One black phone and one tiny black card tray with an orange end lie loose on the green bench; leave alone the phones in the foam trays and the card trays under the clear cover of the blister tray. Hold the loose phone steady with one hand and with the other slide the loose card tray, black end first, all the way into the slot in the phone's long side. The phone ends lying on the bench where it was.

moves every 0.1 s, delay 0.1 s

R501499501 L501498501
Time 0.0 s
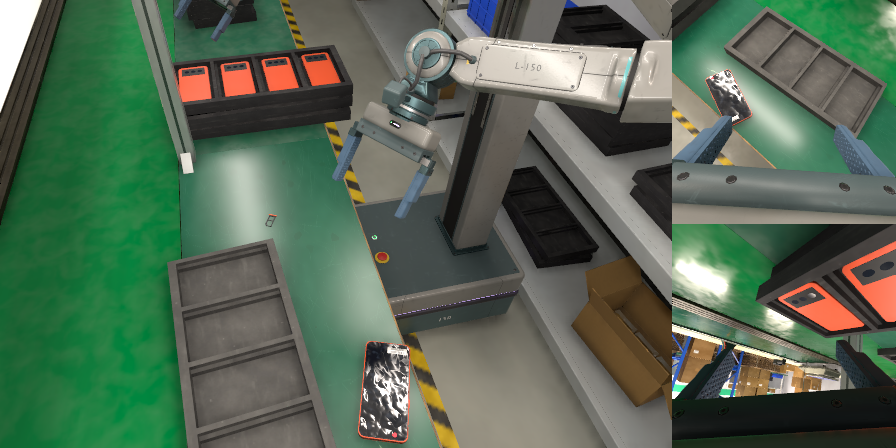C548 R414657557447561442583523449110e530639610 L516636383459579454424498565110e618576369

L499500502499498501500
L495504505499495501500
L491508509500493502491
L486512513500490502500
L482515517501488502500
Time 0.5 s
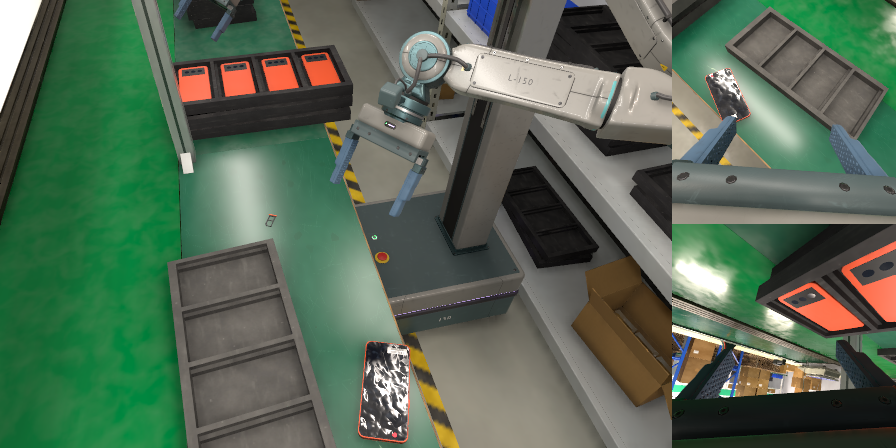C548 R414657557447561442583523449110e530639610 L514638384461578452421498561101e621591376

L478518521502486502500
L474520525503484501491
L468524530505481500500
L463528536508479499492
L458532542512479497500
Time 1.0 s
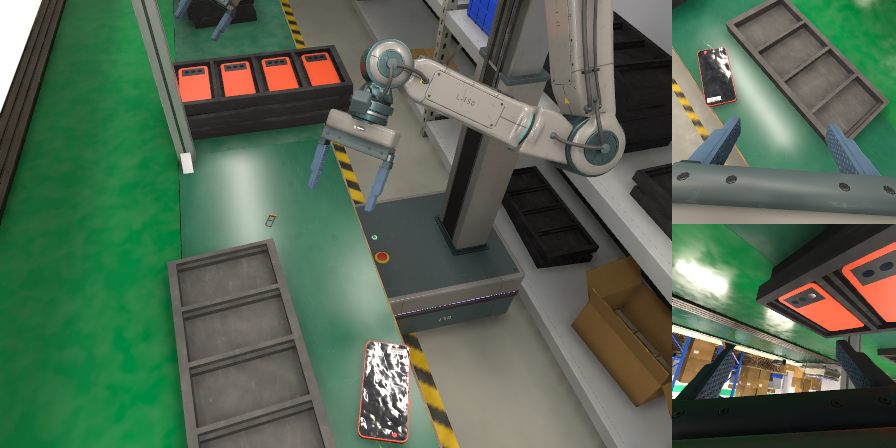C548 R414657557447561442583523449110e530639610 L504646392470580448410494542084e608632411

L455534546516480495491
L453535548519484494500
L453535548522488493492
L454536547523493492500
L456536546524497492497
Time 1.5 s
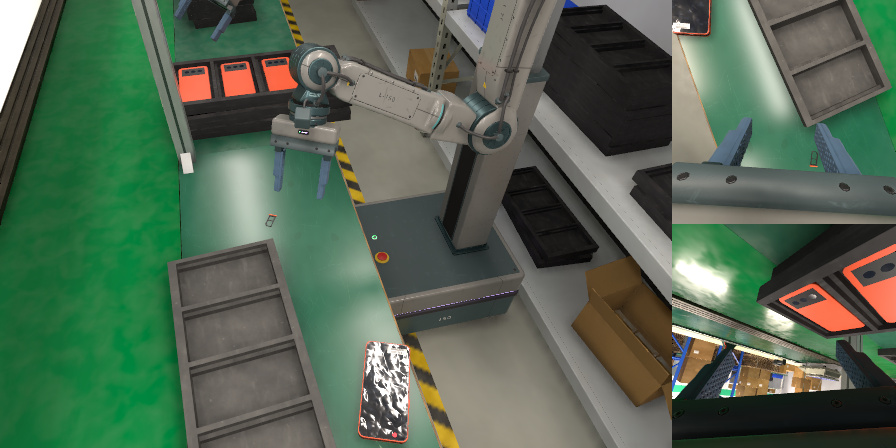C548 R414657558447561442583523449110e530639610 L486660410488592463402495519067e577646443

L458539545525501492500
L460541542524505493500
L467542535520506494500
L475540527516507496500
L485534517510505497500
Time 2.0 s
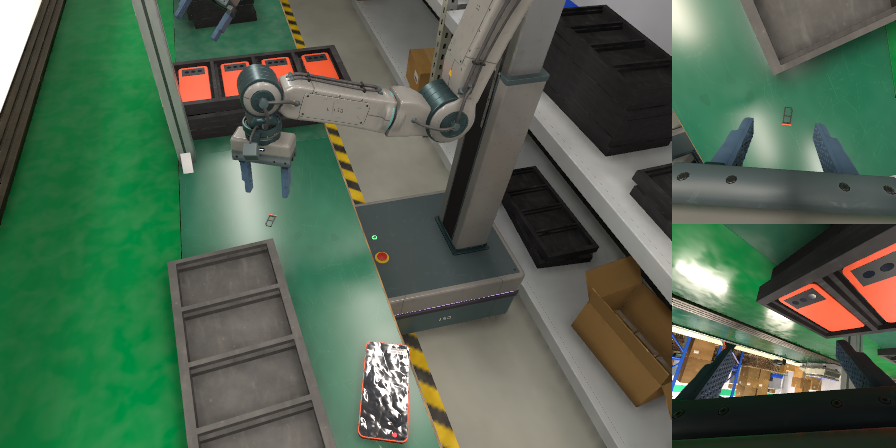C548 R414657558447561442583523449110e530639610 L470677426498600493402500521064e558643449

L492527509506503499500
L497516504
hold
hold
hold
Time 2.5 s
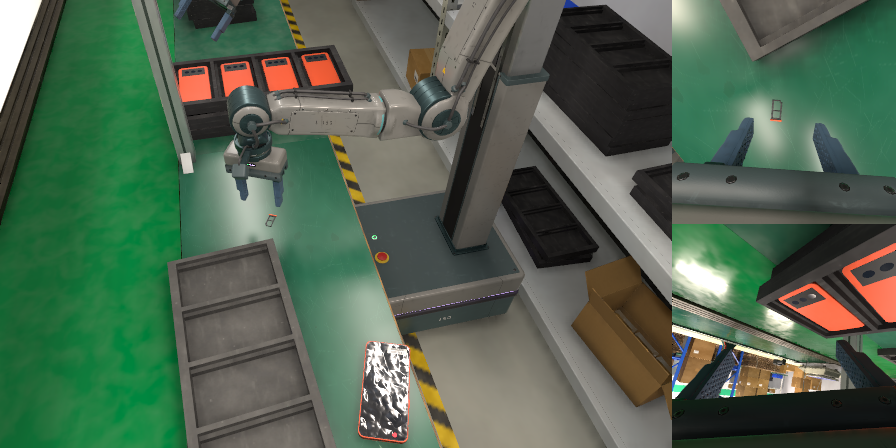C548 R414657558447561442583523449110e530639610 L467685429500600500403500524064e554642450

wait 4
L502498499
hold
hold
hold
L502505500500501500477
L504514499500501500466
L507526499
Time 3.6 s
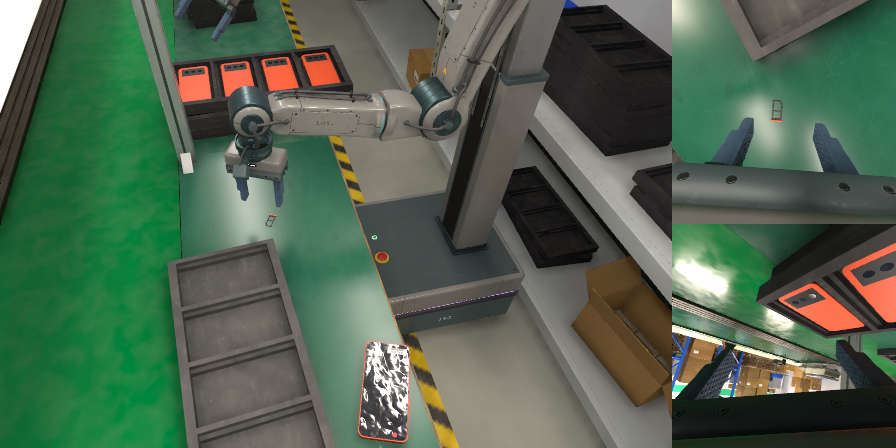C548 R414657558447561442583523449110e530639610 L467686429500600500403500524064e555642450

L509534499
L508535499
L506531499
L503523499
L501516500
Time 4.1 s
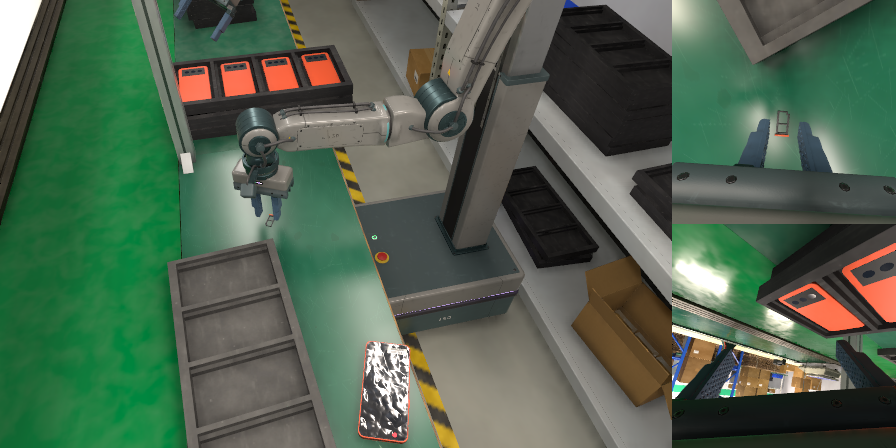C548 R414657558447561442583523449110e530639610 L469697429500600500403500525030e557643450

L501509500
hold
L501501500
hold
hold
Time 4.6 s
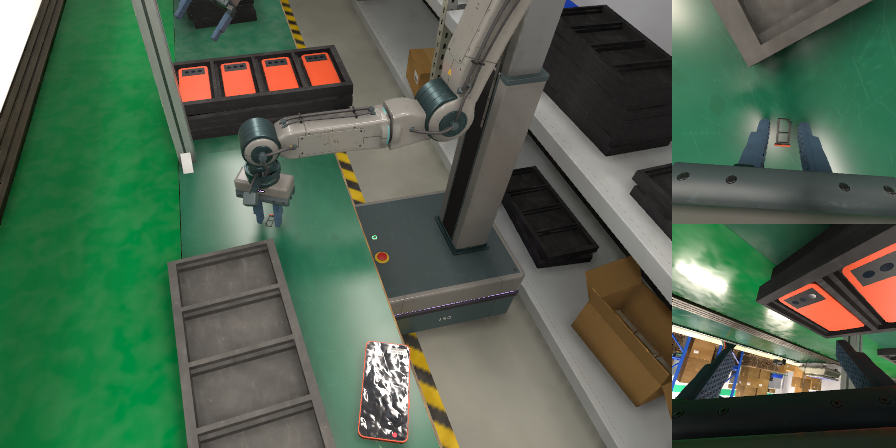C548 R414657558447561442583523449110e530639610 L469702429500600500403500525030e558643450

L501500500500500500497
L501499500500500500496
hold
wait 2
L501499500500500500497
hold
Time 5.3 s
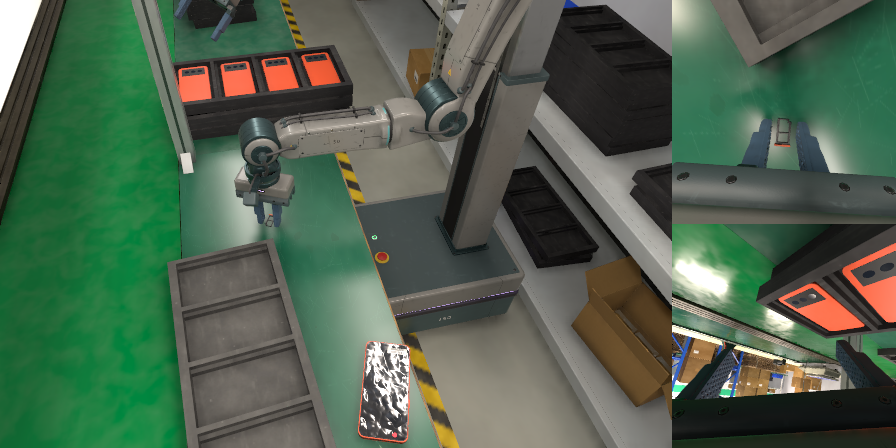C548 R414657558447561442583523449110e530639610 L469702429500600500403500525026e558643450

L501499500500500500497
hold
L501499500500500500497
hold
L501499499500500500497
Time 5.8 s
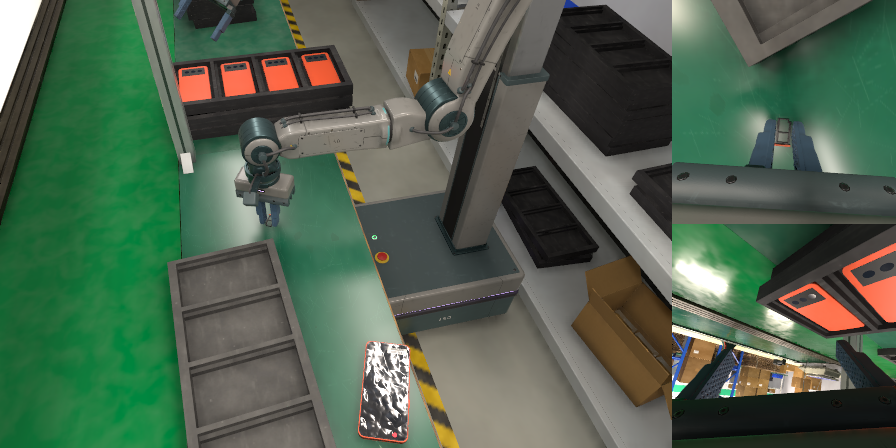C548 R414657558447561442583523449110e530639610 L469702429500600500403500525017e558643450

hold
L501499499501500500497
hold
hold
L501499500500500500496
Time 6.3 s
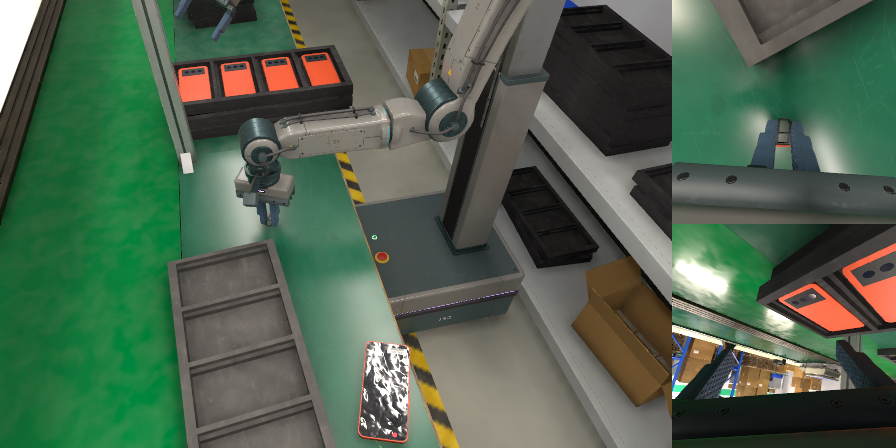C548 R414657558447561442583523449110e530639610 L469702429500600500403500525014e558643450

L501499500500500500509
hold
hold
L501499501
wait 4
R505498494502496501500 L500493501500500500490
R509497487505491502489 L500485502501499500500
R515496478508484503500 L500475507503497500500
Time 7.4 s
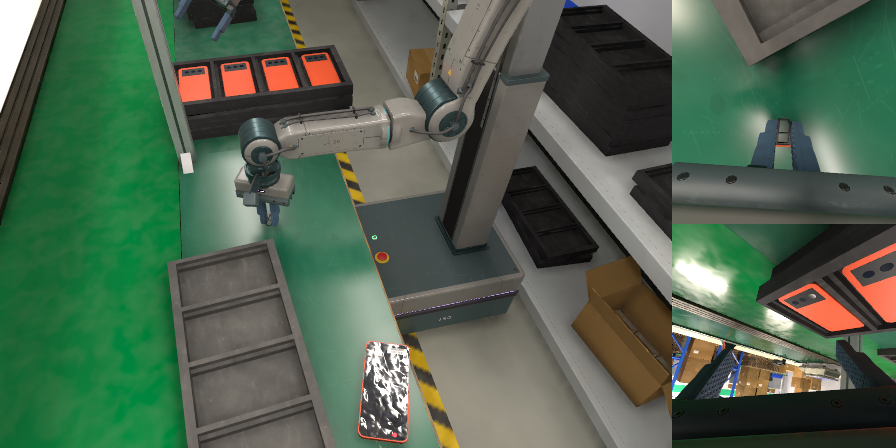C548 R414657557447562441583523450110e530639610 L469702429500600500403500525015e558643450

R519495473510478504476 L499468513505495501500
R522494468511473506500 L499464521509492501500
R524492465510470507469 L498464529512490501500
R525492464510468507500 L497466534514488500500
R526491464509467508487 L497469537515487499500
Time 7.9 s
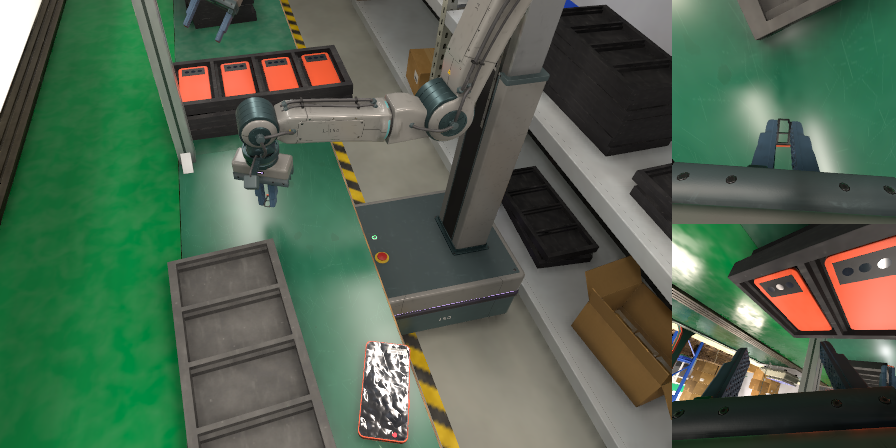C548 R421656547461566436592534479073e528640603 L469690435499600508402497517014e557643451

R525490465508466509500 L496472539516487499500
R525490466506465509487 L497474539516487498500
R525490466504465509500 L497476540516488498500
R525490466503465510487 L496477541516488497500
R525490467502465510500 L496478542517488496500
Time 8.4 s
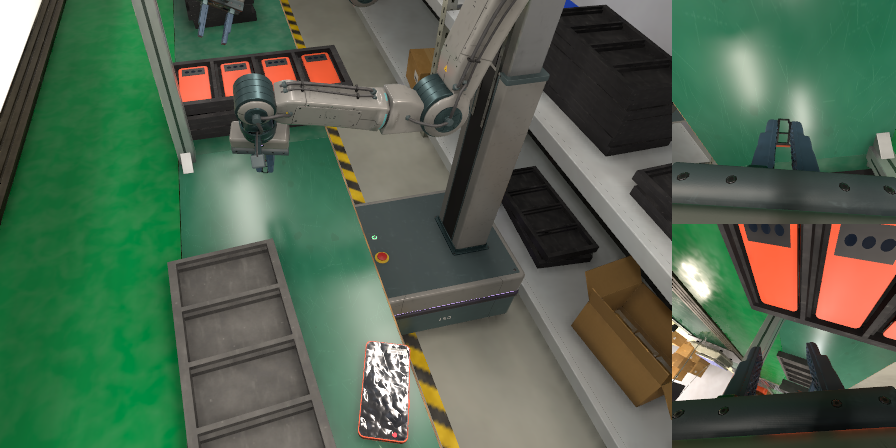C548 R430653533484570431586545525047e524641591 L467680450497596528400497499002e556643454

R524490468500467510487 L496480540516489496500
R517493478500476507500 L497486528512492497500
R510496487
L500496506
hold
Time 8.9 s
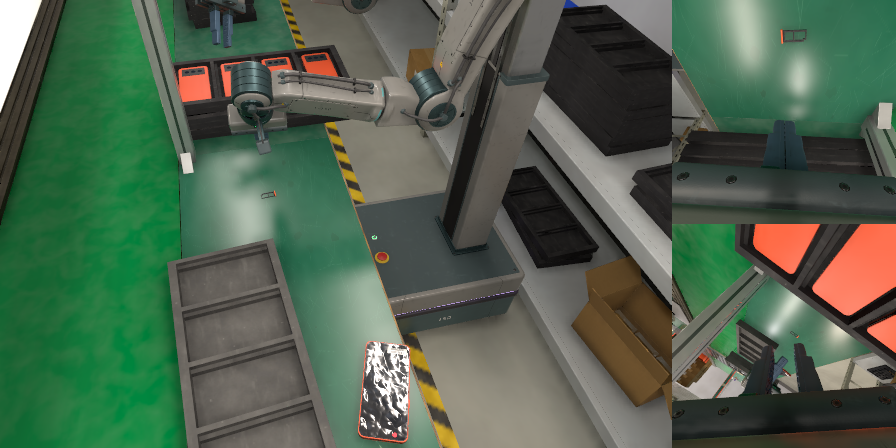C548 R438650522503570429565553555021e520640581 L465673463496589545401503486000e554643458

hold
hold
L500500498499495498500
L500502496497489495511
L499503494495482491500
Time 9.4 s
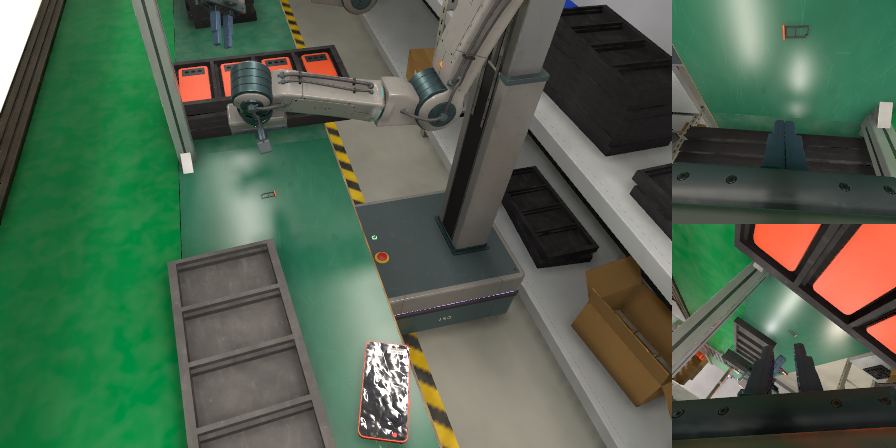C548 R438650522504570429564553556021e520640580 L465673463496589545402504483000e554643458

L499503493494476489521
L498502491493470487500
L498502490492466486518
L498501489491464486500
L498501489490463487511
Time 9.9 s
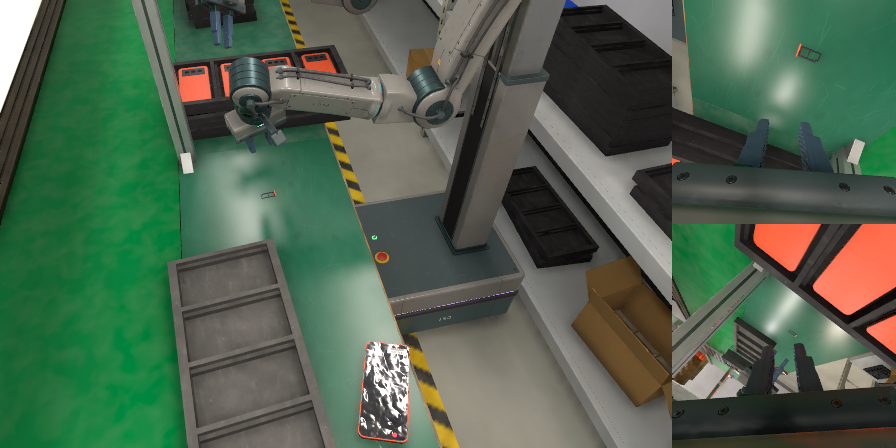C548 R438650522504570429564553556021e520640580 L464674461496593537413515453032e553642460

L497500488490463488500
L497500488490462489510
L497500488490462490500
L498500489490461491511
L498502489490461492500
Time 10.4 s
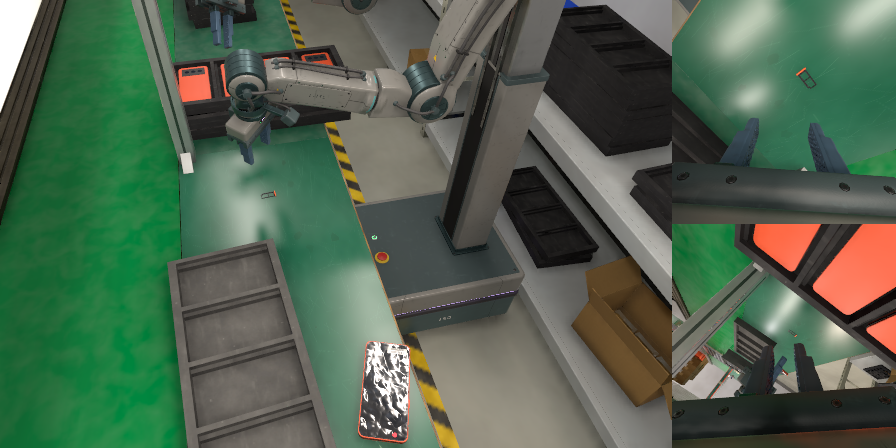C548 R438650522504570429564553556021e520640580 L463675456497598521456518412063e551642463

L498503488490461493500
L498507488490461494500
L498511488490462495500
L498517490491466496500
L499522491492471498500
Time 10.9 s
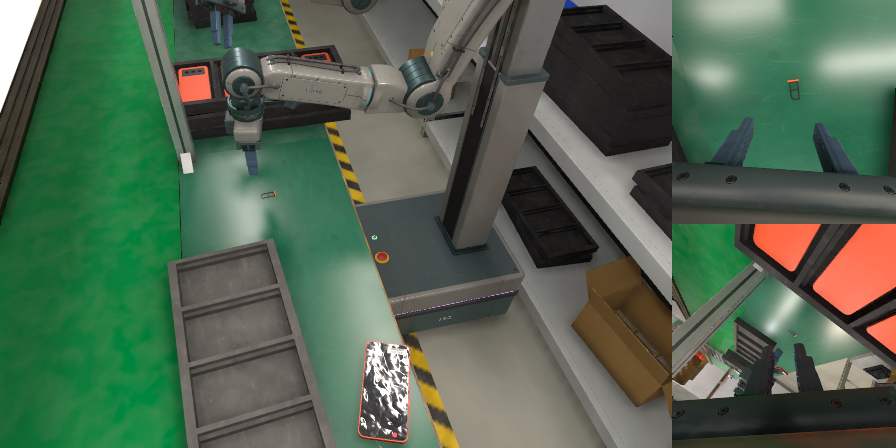C548 R438650522504570429564553556021e520640580 L462677451499600508504508400064e549641466

L500524494495480499500
L501522496497488500500
L501514498
hold
L501502500500499500500
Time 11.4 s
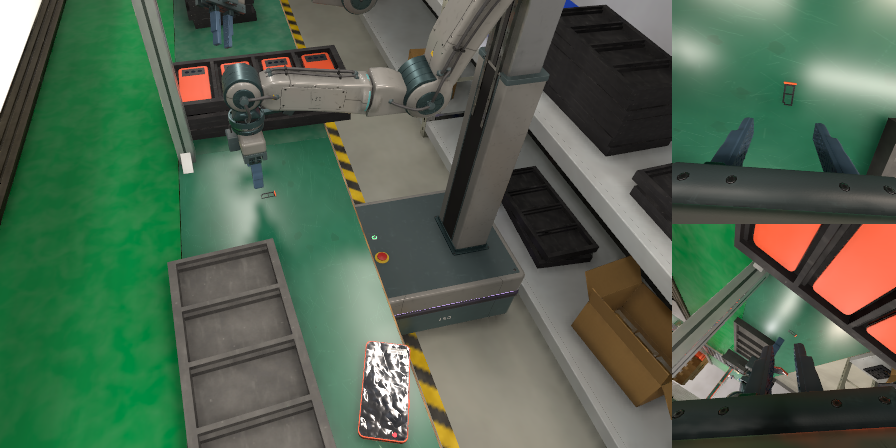C548 R438650522504570429564553556021e520640580 L461686449500600500531500405064e550641467

hold
hold
hold
L503505500500501500477
L506512500499502500466
L511523500499504500500
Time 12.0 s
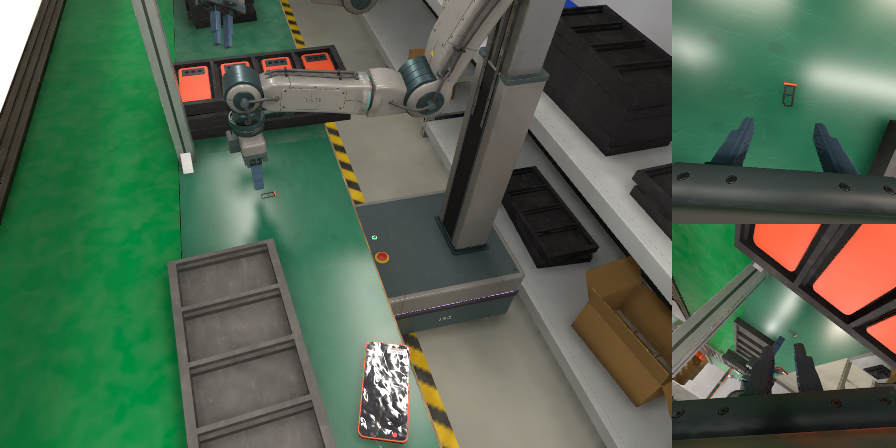C548 R438650522504570429564553556021e520640580 L461688449500600500531500405064e550641467

L514531501499504500500
L512532501500504500500
L508528500
L504522500
L502516500
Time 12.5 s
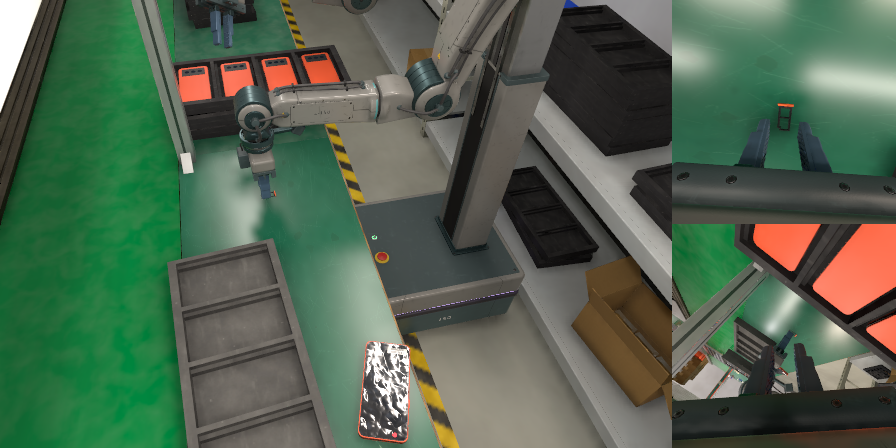C548 R438650522504570429564553556021e520640580 L465699449500600500527500404030e554643467

hold
L501504500
hold
hold
hold
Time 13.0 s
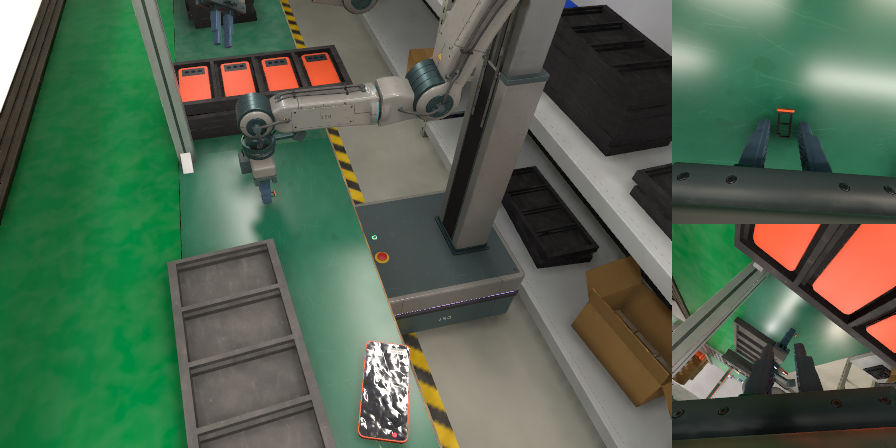C548 R438650522504570429564553556021e520640580 L465702449500600500527500404030e554643466

L501501500500500500497
L501500500
hold
L501499500500500500497
hold
L501499500500500500497
hold
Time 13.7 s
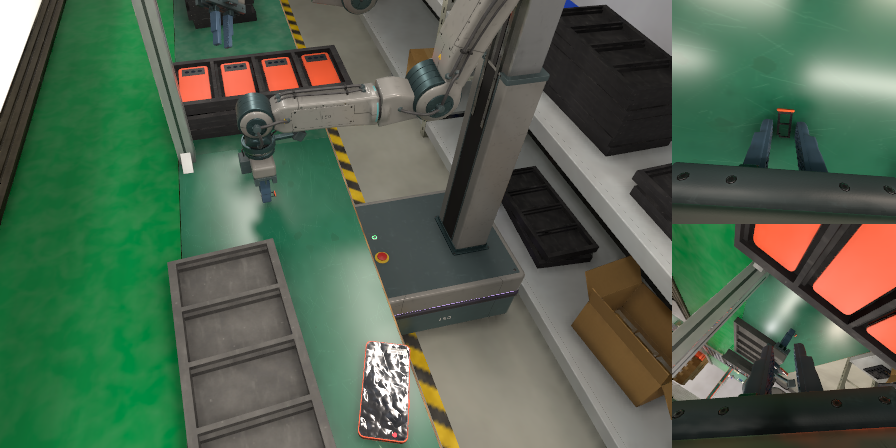C548 R438650522504570429564553556021e520640580 L465702449500600500527500404024e554643466

L501499500500500500497
hold
L501499500500500500497
hold
L501499500500500500497
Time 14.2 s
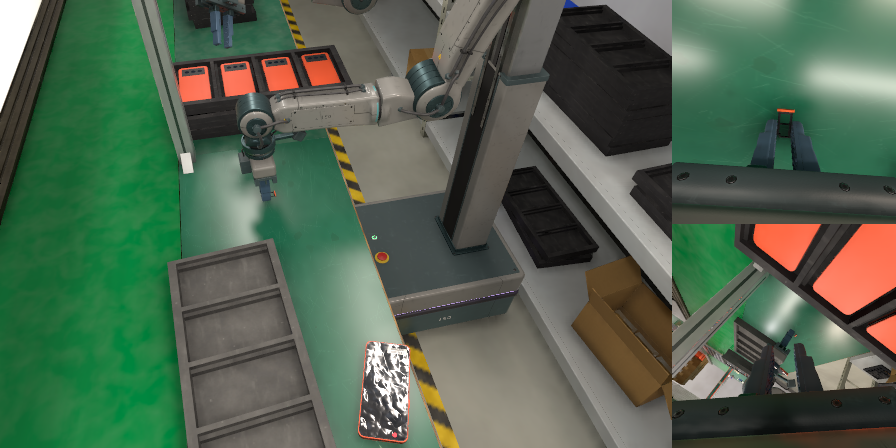C548 R438650522504570429564553556021e520640580 L465702449500600500527500404015e554643467

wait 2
R503499497500498501496 L501489501501498500496
R505499495500496502500 L501479503502495500500
R507498491500493503500 L500467509506488499500
R508498489500490504500 L499462514509481499500
R509497488500488504500 L498461520513475497500
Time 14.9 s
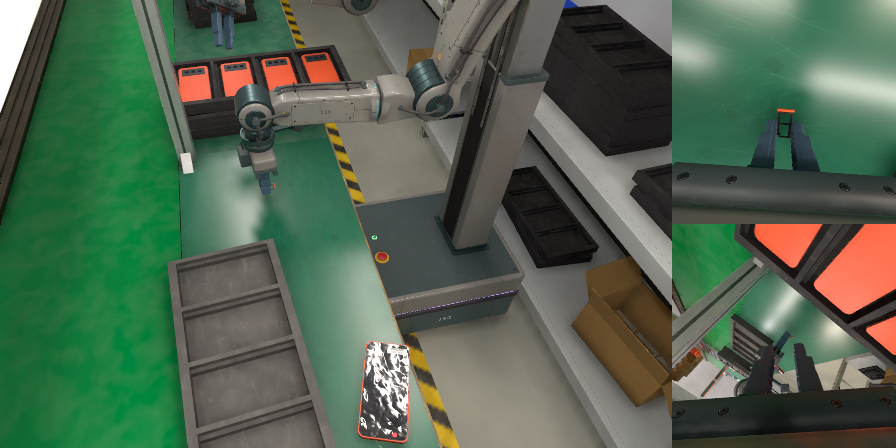C548 R440650520506570429560554559019e520640579 L465696451500600503534503406015e554643467

R510496487500486504500 L498465523515471496500
R510495488500486505500 L497469525517469494500
R510495488499486505500 L498473526517468492500
R510495488499486505500 L497475527517468490500
R510495488499485505500 L497477527517469489500
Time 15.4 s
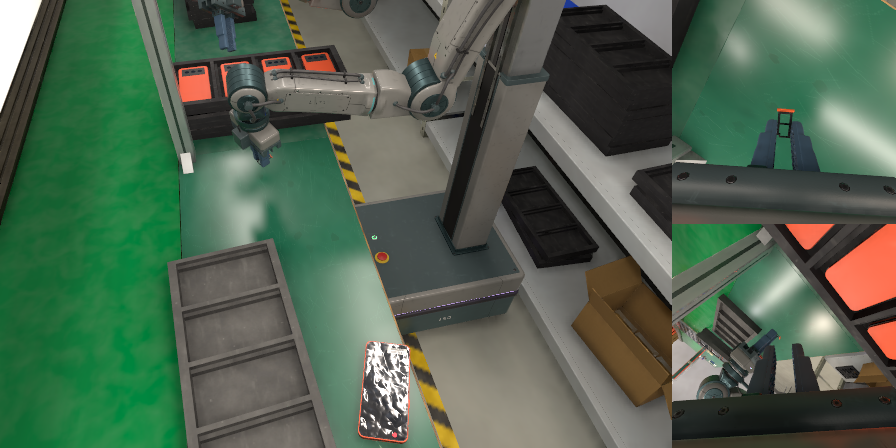C548 R443649516514571431545558568017e519640573 L464683460501597524568517429015e552642466

R510494488499485505500 L497479528517469487500
R510495488498485505500 L497480528517470486500
R511496487498486504500 L497480529517471484500
R511497486498486504500 L496480529517471483500
R512500484498486504500 L496480530516472481500
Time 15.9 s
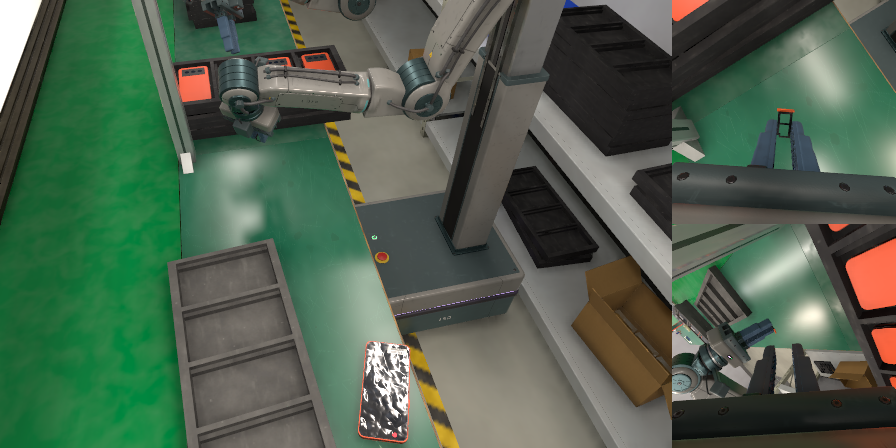C548 R447648511523570433527562574017e518639568 L462675471504588547593513467015e548641464

R513502482497486505500 L496480531516473479500
R514506480497487504500 L495479533516474477500
R514509479498489503500 L493477534515475477500
R512511481499492502500 L492476533513479478500
R510511484 L492476532511483481500
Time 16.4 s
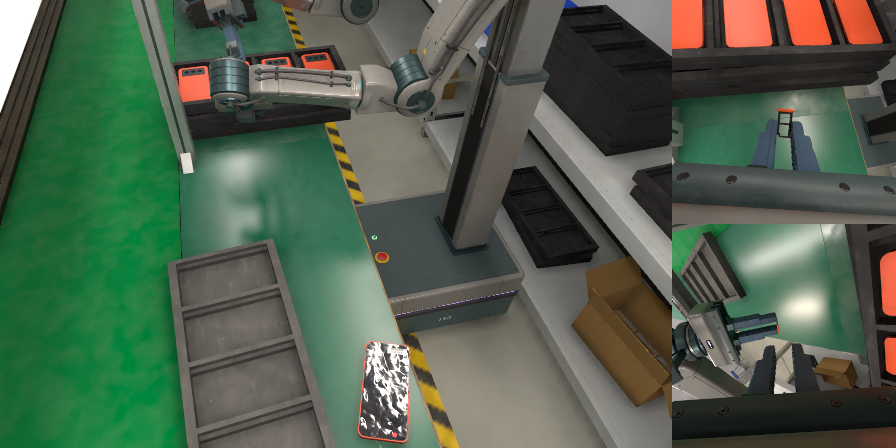C548 R451650503531570435510565575017e518638560 L460667484507575566599488503015e545639465

R508509488 L493479527508488485500
R506507492 L494482522505492490500
R504504495 L496487514
hold
hold
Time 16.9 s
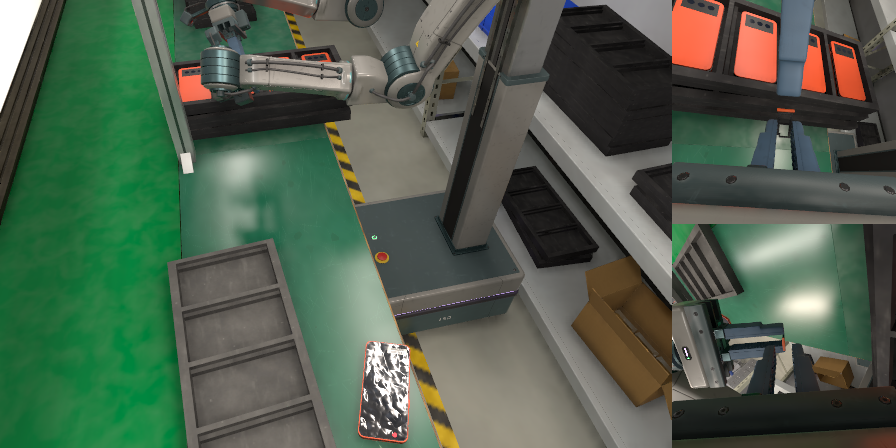C548 R454653499533570436508565575017e521638555 L457661493509567574594470515015e540637469

hold
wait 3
R502497501
hold
hold
hold
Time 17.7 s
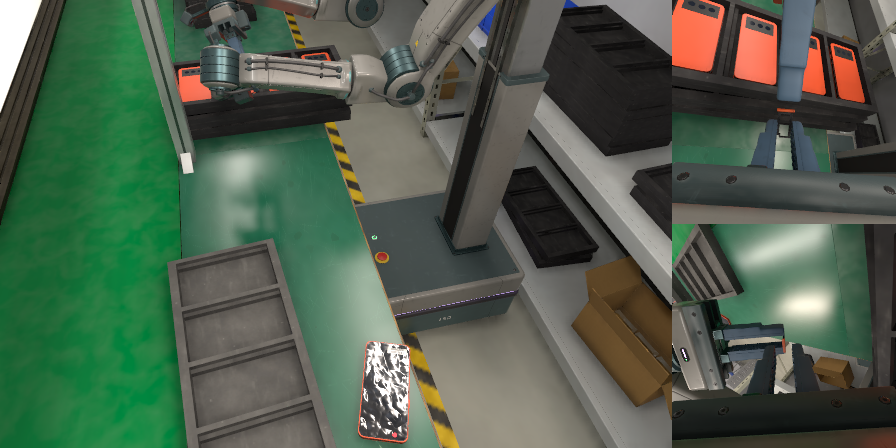C548 R454653499532570436508565575017e521638555 L457660493509567574594470515015e540637469

hold
R502503497499499500500
R503507493
R505509491
R505509491
R505507493
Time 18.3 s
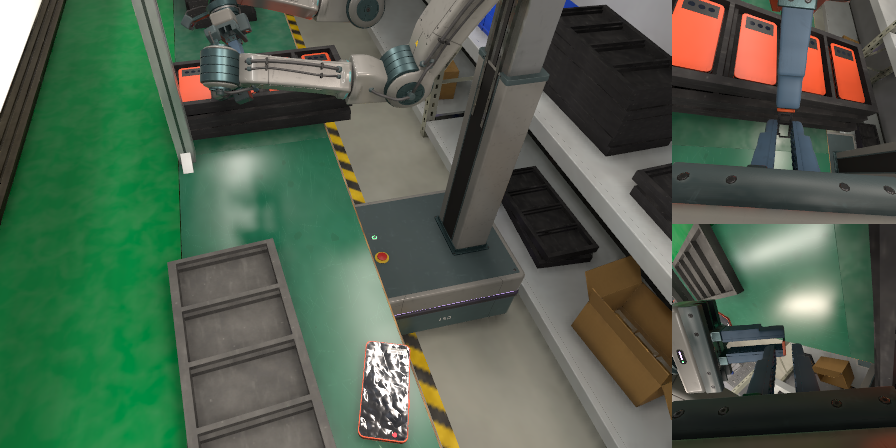C548 R454654498533569436507566575017e522638554 L457660493509567574594470515014e540637469

R504505494
hold
hold
R501499500
R501499500500501501492
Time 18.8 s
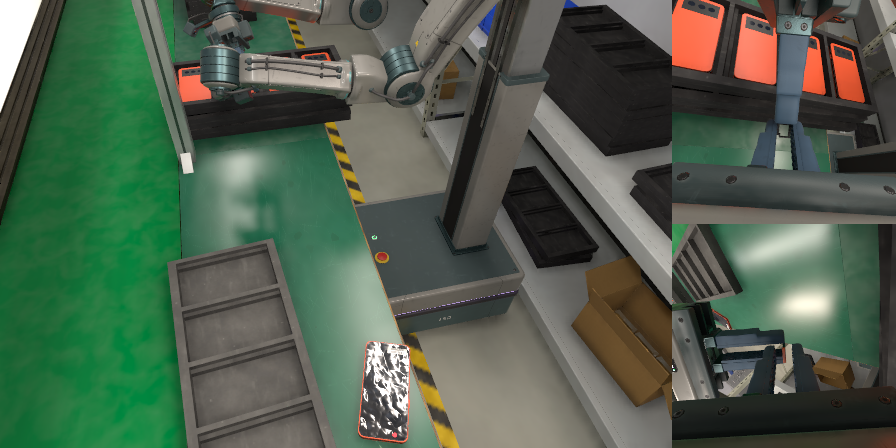C548 R456657495533569436507566575017e523638553 L457660493509567574594470515014e540637469

hold
hold
R501499501500500500500
R501499501500500500496
hold
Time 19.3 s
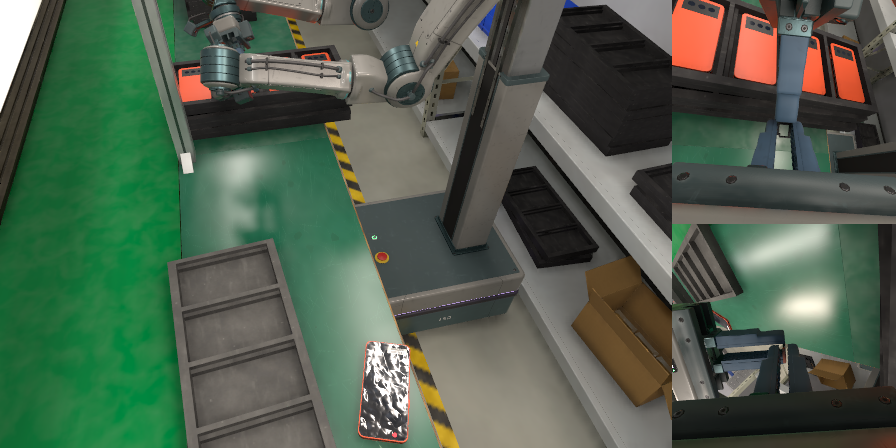C548 R456657495532569436507566575002e524638553 L457660493509567574594470515015e540637469

R501499501500500500497
hold
hold
L501498500500500500514
hold
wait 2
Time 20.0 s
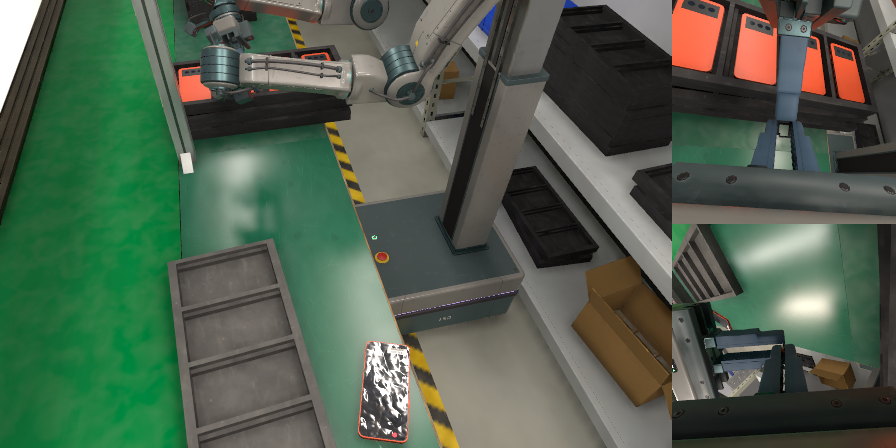C548 R456657495532569435507566575002e524638553 L457660493509567574594470515016e540637469

R501498500 L501499500
hold
L503500495500501501500
L505501485499502503500
L509504471498504507500
L514507457496508513500
